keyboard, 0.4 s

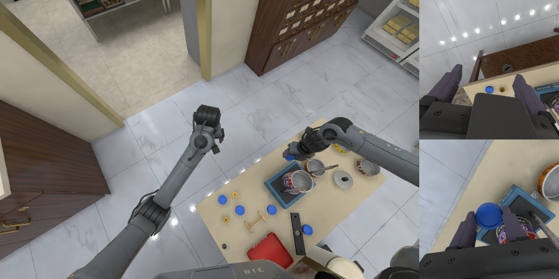R 401 764 211, 0 100 1, 98 0 -20, 46. L -5 651 248, 0 100 0, 99 0 11, 94. Base. Camera 911, 0 93 36, 100 0 0

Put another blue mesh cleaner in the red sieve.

R> d10 r37 s80 x9
